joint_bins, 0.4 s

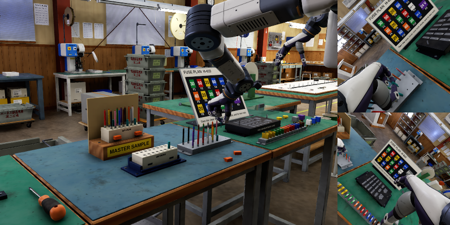R joints 10 139 -50 130 -35 3 154, 356 -472 321, 0 0 -100, 100 0 0, 96, tips 15 -12 123, 21 106 124, 4 106 125, -13 107 122, -28 104 102. L joints 77 5 -118 91 -154 55 -86, 508 -109 89, 8 -4 -100, -90 43 -9, 0, tips 18 -36 106, 19 -54 108, 7 -44 67, -10 -40 59, -21 -40 54. Torso joints 814. Base. Camera -24 963 372, 58 -79 -20, -80 -59 2

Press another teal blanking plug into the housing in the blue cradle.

128 127 128 128 128 128 128 255 128 128 128 128 128 128 128 128 128 128 128 128 128 128 128 145 172 119 161 122 114 125 0 128 128 128 128 128 128 128 127 125 127 127 126 128 127 126 128 128 128 128
